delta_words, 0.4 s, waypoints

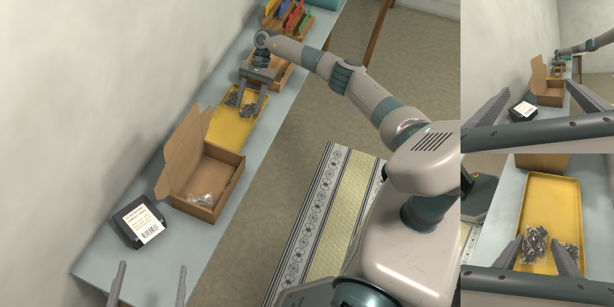R 62 1219 1076, -25 82 -51, -90 -1 43, 64. L -179 950 348, 7 10 99, 100 3 -7, 128. Camera 1242, 0 82 58, 100 0 0

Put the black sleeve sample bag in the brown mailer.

R right 0 tipaway 0 close 49 L right 0
